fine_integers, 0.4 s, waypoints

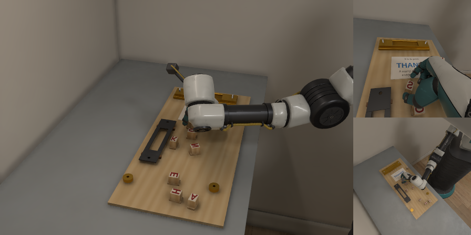R 477 -483 44, 24 -37 -90, -83 -56 0, 24, tips 15 19 124, 16 74 125, 6 43 74, -10 40 66, -22 39 60. Base. Camera 785 439 654, -23 -81 -53, -96 27 1
47674,-48277,4395,25318,-13492,5817,2448,1501,1930,12418,1550,7408,12495,641,4347,7392,-964,4020,6571,-2165,3937,5966,0,0,0

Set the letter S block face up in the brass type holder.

47608,-48223,3392,25334,-13485,5823,2430,1509,1933,12419,1551,7406,12493,642,4356,7376,-968,4031,6544,-2144,3964,5914,-1,1,1
